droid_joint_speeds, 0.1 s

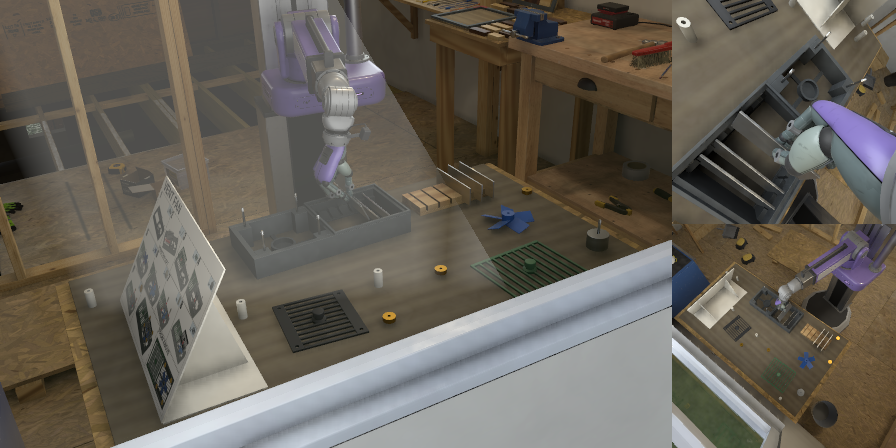R joints 6 86 61 -10 -84 70, 602 -58 106, -13 44 -89, 23 -86 -46, 0, tips 16 40 122, 23 54 121, 8 53 123, -8 28 64, -17 31 57. Torso joints 691. Base. Camera 2099 -446 870, -85 20 -48, 27 96 -7

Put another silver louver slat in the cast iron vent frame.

[-0.02, -0.02, -0.001, 0.00, 0.02, 0.02, 1.00, 0.000, 0.000, 0.000, 0.000, 0.000, 0.000, 0.000, 0.000, 0.000, 0.000, 0.000, 0.000, 0.000, 0.000, 0.000, 0.000, 0.000, 0.000, 0.00]
